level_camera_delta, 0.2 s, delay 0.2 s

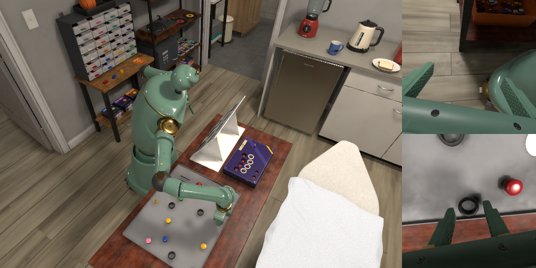R 130 1176 590, 0 100 -1, 40 1 92, 45. L -69 1372 1570, 45 77 -45, -71 0 -70, 110. Base. Camera 1930, 2 71 71, 100 -3 0

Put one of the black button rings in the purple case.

R499509500500500500500 L500500500 B500500500
